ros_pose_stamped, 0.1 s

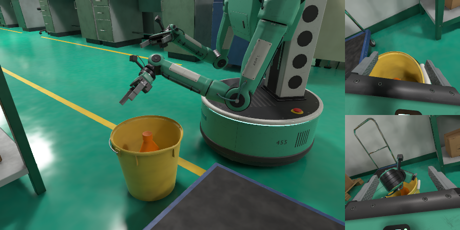R 520 -59 534, 47 88 -7, 85 -47 -24, 110. L 630 211 369, 59 65 -47, 45 -75 -48, 104. Camera 500 1074 732, -5 -89 -46, -100 7 -3
right_pose: {position: {x: 0.5196, y: -0.0595, z: 0.5338}, orientation: {x: -0.668, y: -0.299, z: -0.537, w: 0.419}}
right_gripper: {position: 0.1100}
left_pose: {position: {x: 0.6304, y: 0.2108, z: 0.3686}, orientation: {x: -0.851, y: -0.109, z: -0.391, w: 0.334}}
left_gripper: {position: 0.1040}

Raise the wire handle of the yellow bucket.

right_pose: {position: {x: 0.5194, y: -0.0595, z: 0.5342}, orientation: {x: -0.668, y: -0.299, z: -0.538, w: 0.419}}
left_pose: {position: {x: 0.6314, y: 0.1868, z: 0.3417}, orientation: {x: -0.873, y: -0.117, z: -0.313, w: 0.356}}
